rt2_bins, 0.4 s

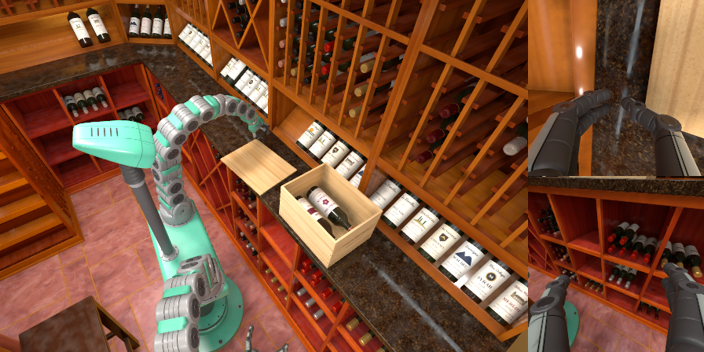R 197 -557 918, 79 50 -35, 56 -82 9, 126, tips 0 -75 146, 12 74 147, -12 74 147. L 624 346 1090, 49 11 -87, -84 -20 -50, 14, tips 0 16 145, 12 -15 146, -12 -15 147. Camera 35 -849 2206, 30 60 -74, 90 -44 0

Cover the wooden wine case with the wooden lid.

0 128 128 128 128 128 128 0 128 128 128 128 128 128 128 128 128 111 126 113 128 128 128 227 128 128 128 128 128 128 128 128 128
